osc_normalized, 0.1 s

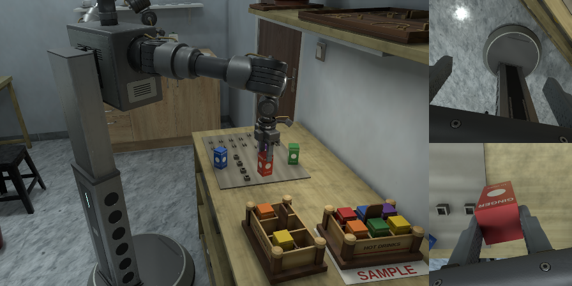R 359 -501 159, 0 0 -100, -36 -93 -1, 42. L 339 190 416, 0 0 -100, 0 -100 0, 110. Base. Camera -519 -1152 770, 61 65 -46, 72 -69 -2

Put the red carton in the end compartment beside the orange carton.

[-0.087, -0.108, 0.042, -0.006, 0.000, -0.022, 0.41, 0.000, 0.000, 0.000, 0.000, 0.000, 0.000, -1.00, 0.000, 0.000, 0.000]
